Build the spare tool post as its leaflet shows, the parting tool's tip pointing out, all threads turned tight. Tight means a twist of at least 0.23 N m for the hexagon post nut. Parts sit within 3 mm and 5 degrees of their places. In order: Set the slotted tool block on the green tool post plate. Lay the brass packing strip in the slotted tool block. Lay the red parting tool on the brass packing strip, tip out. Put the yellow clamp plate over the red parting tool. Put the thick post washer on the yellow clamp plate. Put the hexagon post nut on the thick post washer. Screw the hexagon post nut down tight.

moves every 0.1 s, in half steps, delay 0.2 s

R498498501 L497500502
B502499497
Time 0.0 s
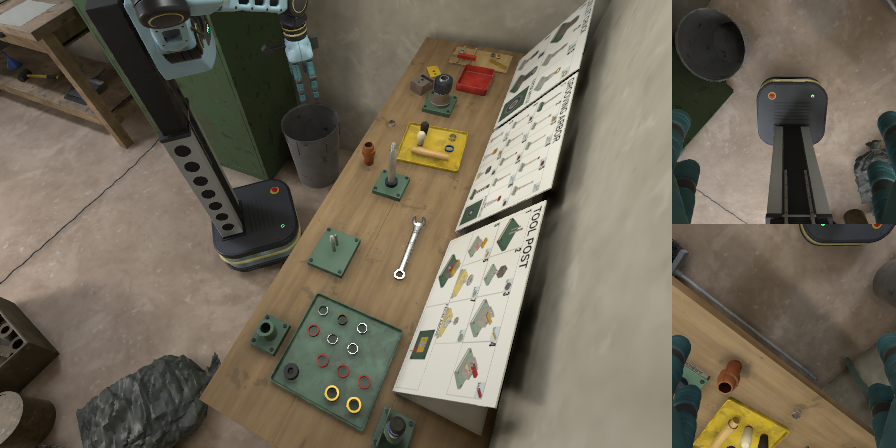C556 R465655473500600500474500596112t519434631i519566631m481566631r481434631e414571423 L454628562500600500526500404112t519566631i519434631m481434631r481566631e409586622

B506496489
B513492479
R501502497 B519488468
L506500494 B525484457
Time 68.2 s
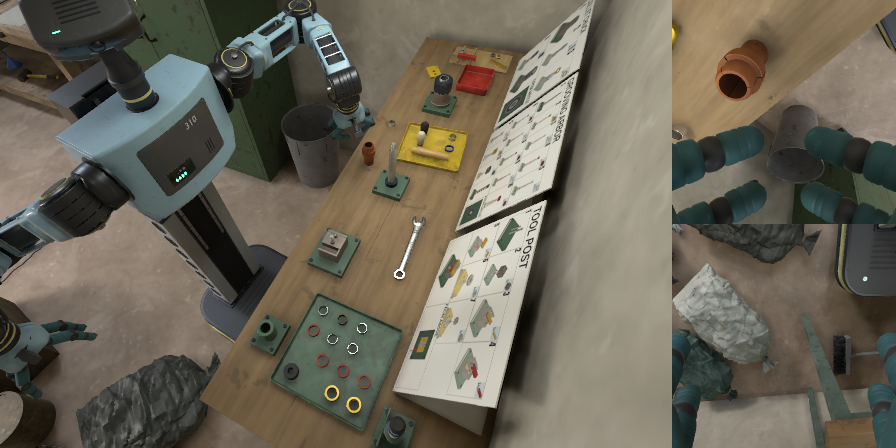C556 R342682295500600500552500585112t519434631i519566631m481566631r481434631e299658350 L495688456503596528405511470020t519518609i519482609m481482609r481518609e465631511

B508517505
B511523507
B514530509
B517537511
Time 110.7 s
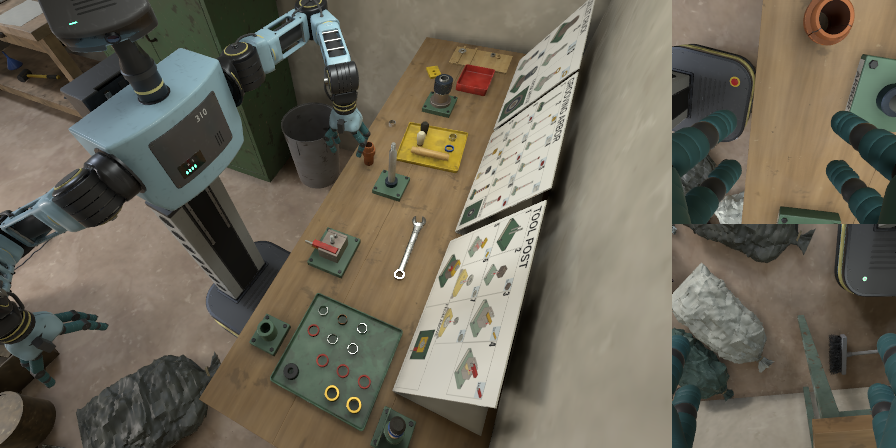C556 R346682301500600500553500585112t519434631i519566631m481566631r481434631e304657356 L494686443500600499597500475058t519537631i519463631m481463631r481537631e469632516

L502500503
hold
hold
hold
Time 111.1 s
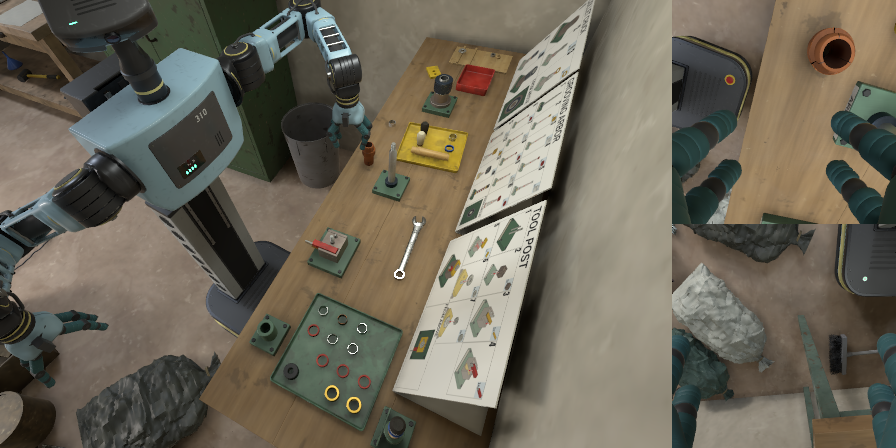C556 R346682300500600500553500585112t519434631i519566631m481566631r481434631e304657356 L495686446500600500598500481058t519537631i519463631m481463631r481537631e468632517

hold
L502500499
hold
hold
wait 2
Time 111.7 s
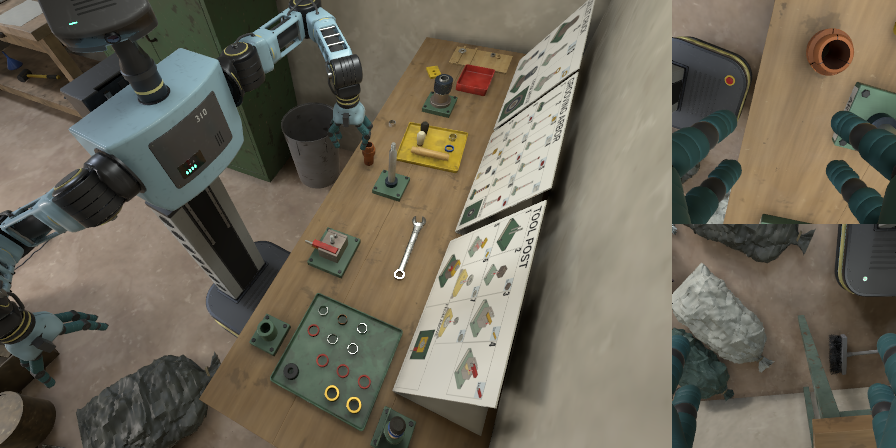C556 R346682300500600500553500585112t519434631i519566631m481566631r481434631e304657356 L495686446500600500598500481058t519537631i519463631m481463631r481537631e468632517

B500502501
B502508503
B504517507
B506526510
B508535513
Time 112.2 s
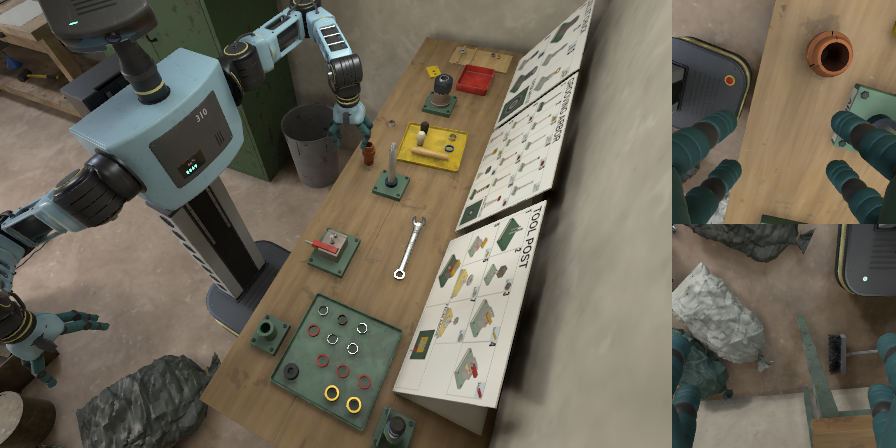C556 R349683302500600501552499586112t519434631i519566631m481566631r481434631e307657358 L497685448501600501598500482058t519537631i519463631m481463631r481537631e470632520

B510543517
B511549520
B512555522
B513560523
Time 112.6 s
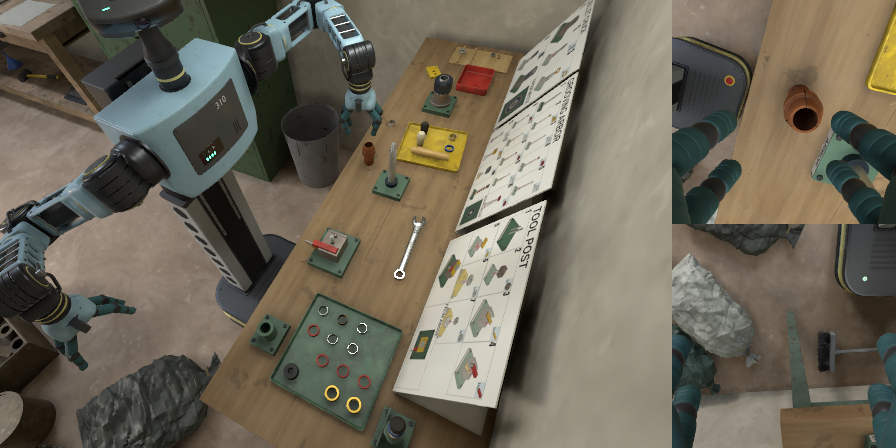C556 R365682312500600500548500588112t519434631i519566631m481566631r481434631e323657367 L507686465500600500599500486058t519537631i519463631m481463631r481537631e477632538

B513563525
B514566526
B514567526
L499500503 B514567526
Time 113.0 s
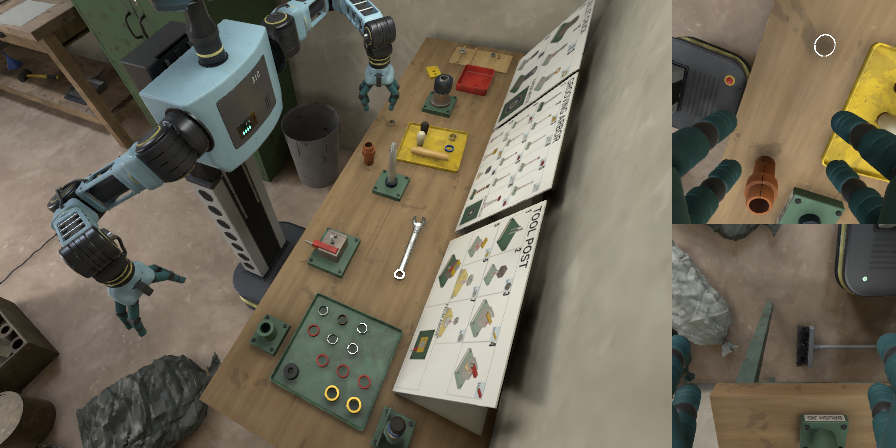C556 R392682331500600500542500591112t519434631i519566631m481566631r481434631e346657383 L521686493500600500600500493058t519537631i519463631m481463631r481537631e487632565

B514565526
B514562525
B513558523
B512553521
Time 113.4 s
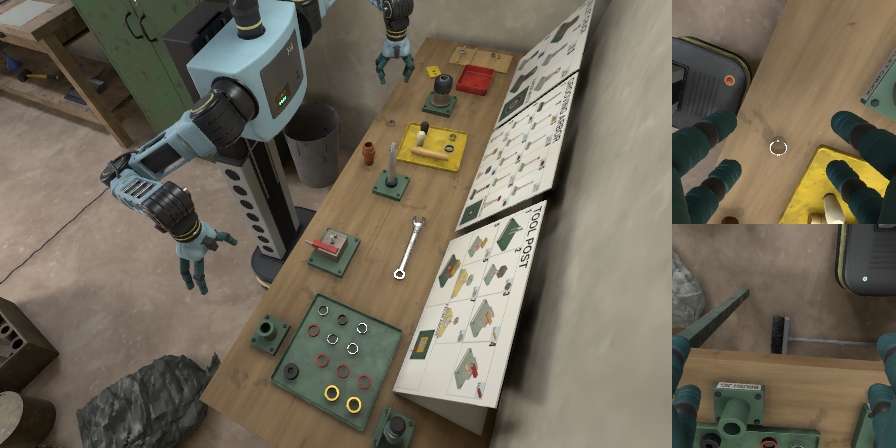C556 R419682354500600500534500594112t519434631i519566631m481566631r481434631e368657402 L535686526500600500600500501058t519537631i519463631m481463631r481537631e495632593

B510547518
B509540516
B507533513
B505524509
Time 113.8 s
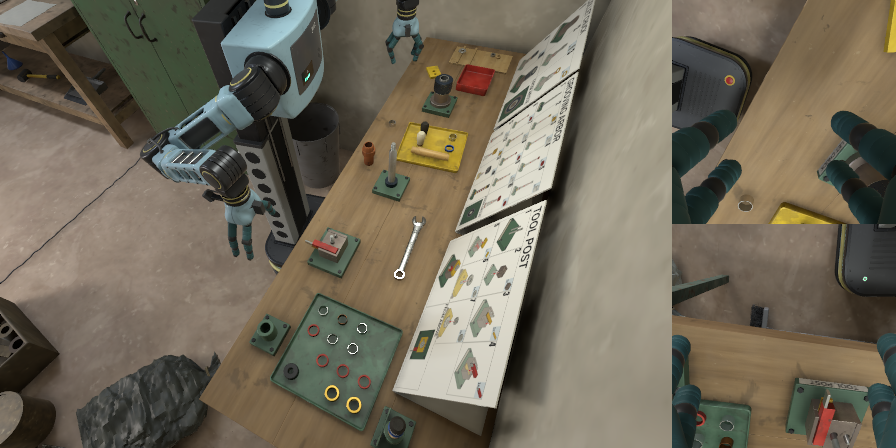C556 R440682375500600500528500596112t519434631i519566631m481566631r481434631e384657416 L545686554500600500600500508058t519537631i519463631m481463631r481537631e500632615

B503515506
hold
hold
hold
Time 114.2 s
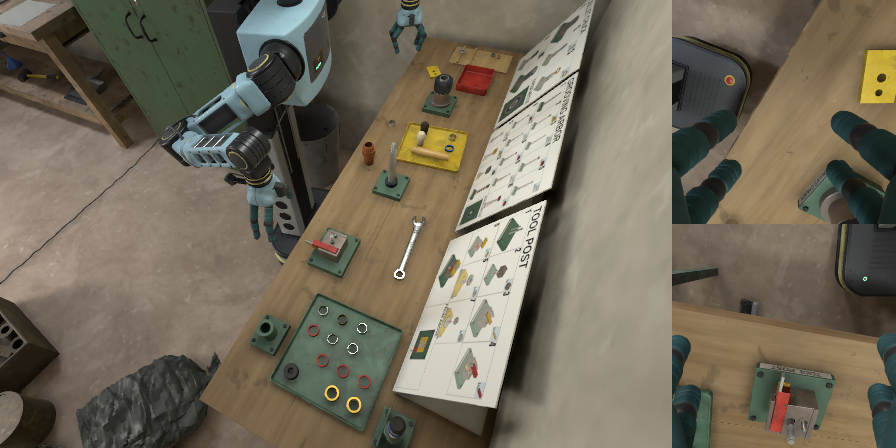C556 R446682381500600500526500597112t519434631i519566631m481566631r481434631e389657422 L547686563500600500600500510058t519537631i519463631m481463631r481537631e501632623

hold
hold
hold
L524516508
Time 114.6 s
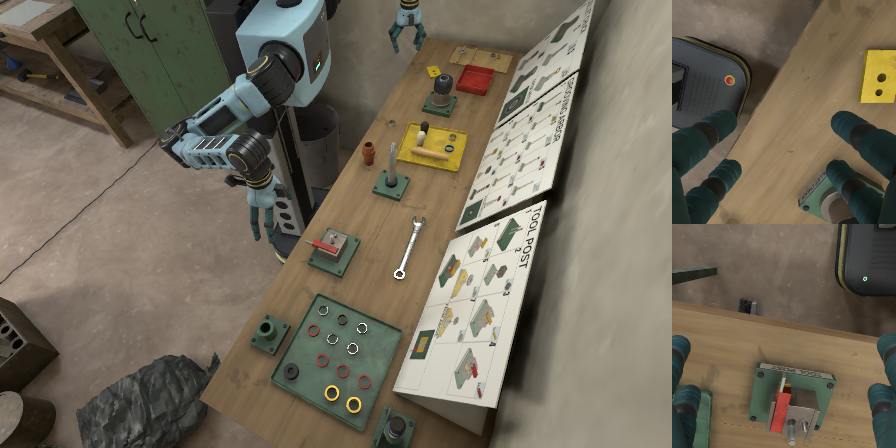C556 R446682380500600500526500597112t519434631i519566631m481566631r481434631e389657421 L547686562500600500600500510058t519537631i519463631m481463631r481537631e501632623

L552530514
L581548521
L601558530500498500500
L609564532
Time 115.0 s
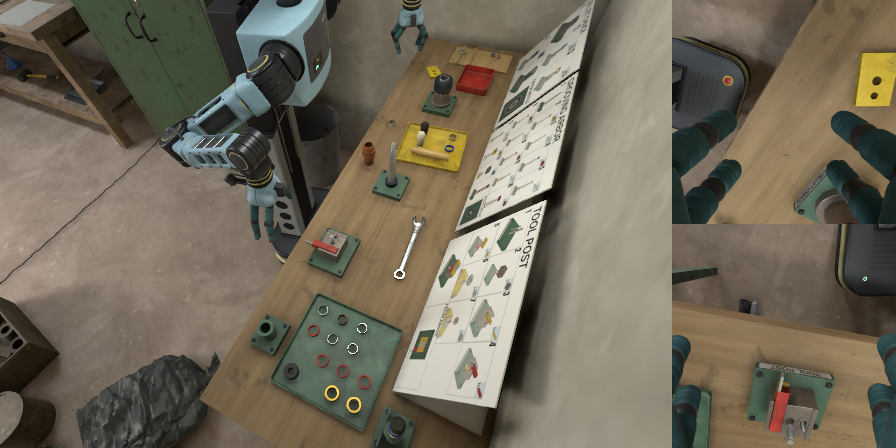C556 R446682380500600500526500597112t519434631i519566631m481566631r481434631e389657422 L552689563500600500600500510058t519537631i519463631m481463631r481537631e504632621

L607564533
L594556527
L576546522
L548530514
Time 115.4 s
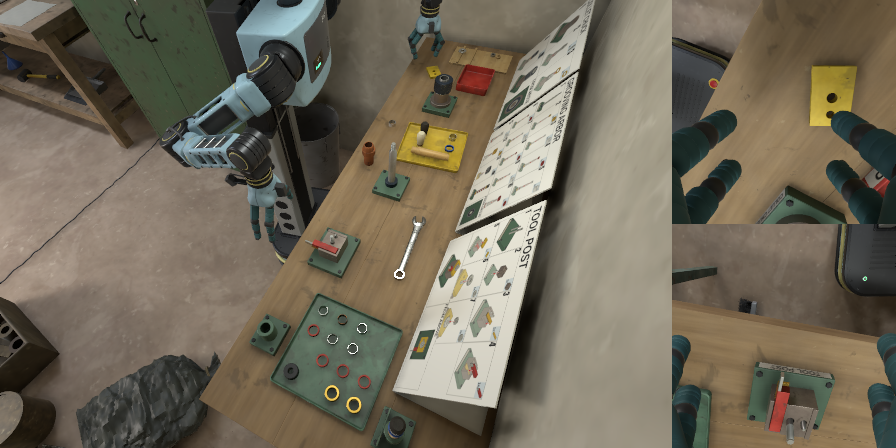C556 R446682380500600500526500597112t519434631i519566631m481566631r481434631e389657422 L569699568498600500599502510058t519537631i519463631m481463631r481537631e514633617

L524514508
L508504505501498497500
hold
hold
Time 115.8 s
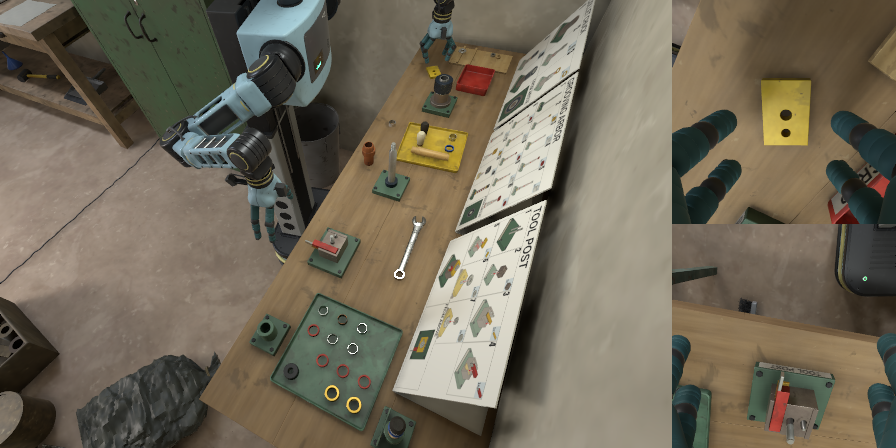C556 R446682380500600500526500597112t519434631i519566631m481566631r481434631e389657421 L577704570499600500599501511058t519537631i519463631m481463631r481537631e517634615

hold
L499522498
L499542498
L497556499
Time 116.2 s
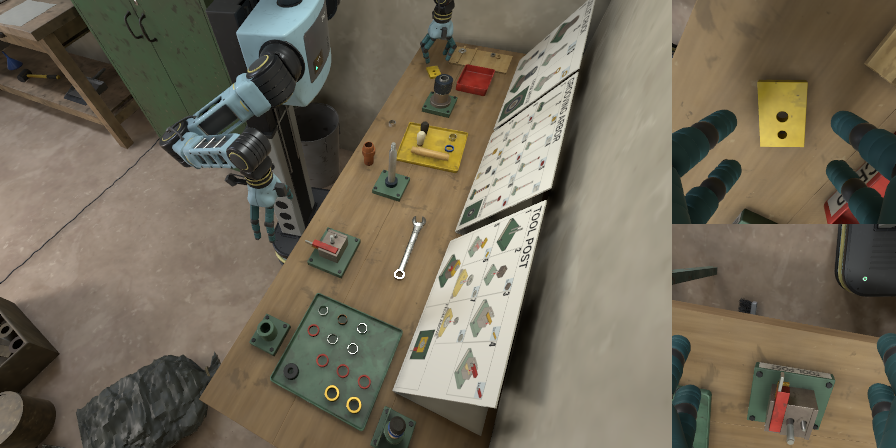C556 R446682380500600500526500597112t519434631i519566631m481566631r481434631e389657422 L577704570500600500599500511058t519537631i519463631m481463631r481537631e517634615

L497556499
L497548499
L497540499
L497530499
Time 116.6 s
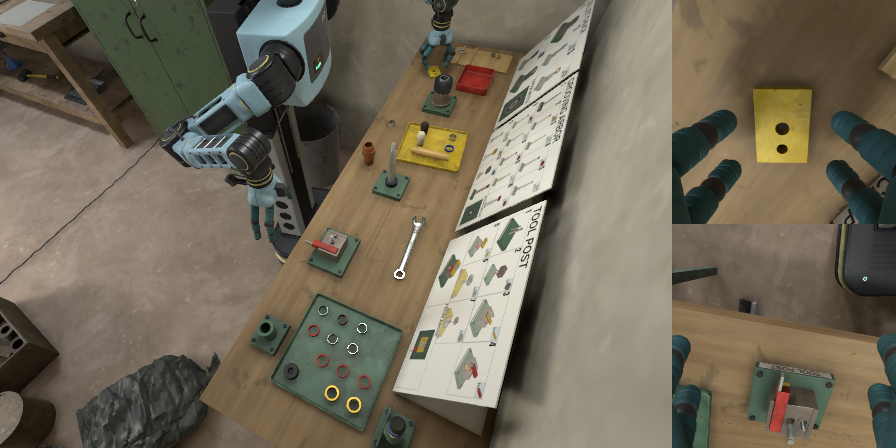C556 R446682380500600500526500597112t519434631i519566631m481566631r481434631e389657421 L577712570499600500599501511058t519537631i519463631m481463631r481537631e518636614

L498524501t500495500i500505500m500505500r500495500
L500516500
Lt500495500i500505500m500505500
Lt500495500i500505500m500505500r500495500
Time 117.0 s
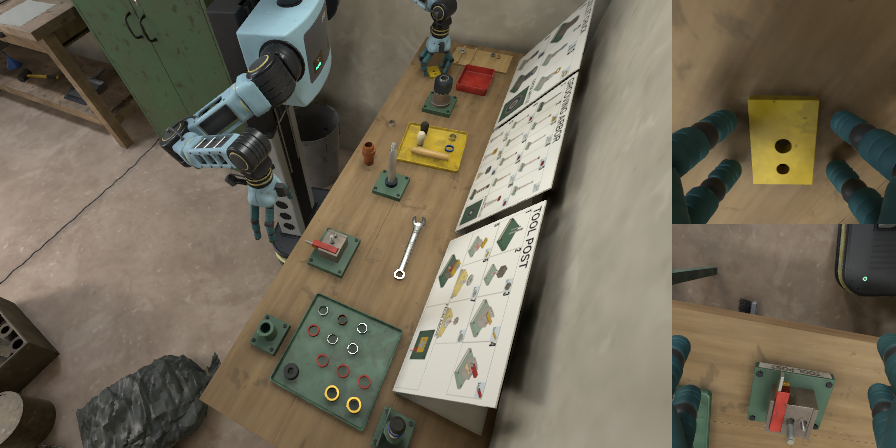C556 R446682380500600500526500597112t519434631i519566631m481566631r481434631e389657421 L577717570500600500599500511053t519534631i519465631m481465631r481535632e519638613

L497502499t500495500i500505500m500505500r500495500
Lt500495500i500505500m500505500r500495500
Lt500495500i500505500m500501500r500494500
Lt500499500i500502500r500494500
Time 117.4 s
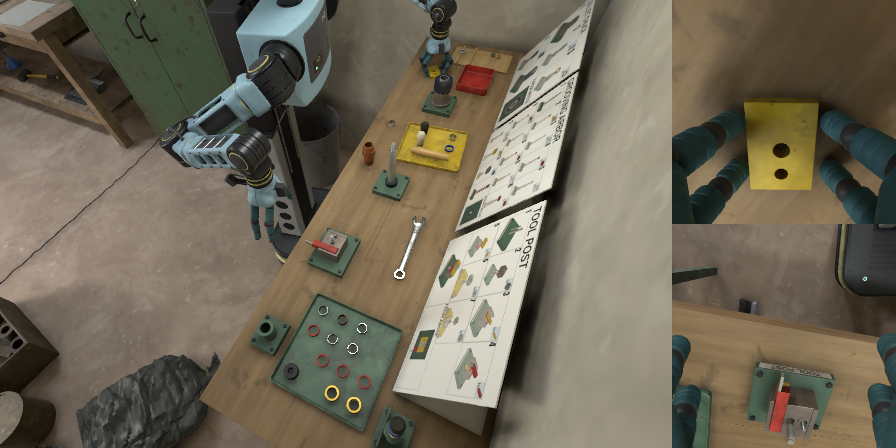C556 R446682380500600500526500597112t519434631i519566631m481566631r481434631e389657422 L577718570500600500599500511042t519528631i519470631m481470631r481531632e519638613

Li500501500m500499500r500494500
Lt500498499i500503499m500502499r500498499
Lt500492498i500512497m500512497r500489497
L498504501500500500500t500486496i500521494m500521494r500481494
L498502501t500483495i500526492m500525493r500476492
L498496501
L498484501
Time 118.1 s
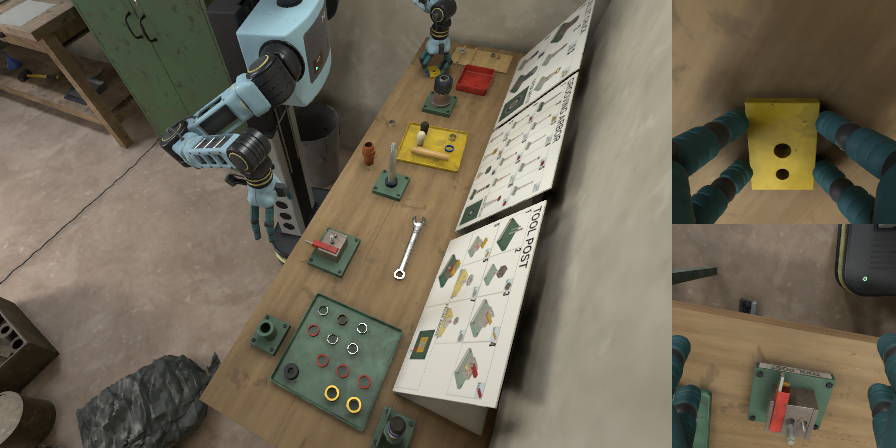C556 R446682380500600500526500597112t519434631i519566631m481566631r481434631e389657422 L577718570500600500599500512038t519526631i519472631m481472631r481527631e519638613

L495468496500516500500m500523493
L490452488500544500500
L479448475500570500500
L468454461500588500500e498484504
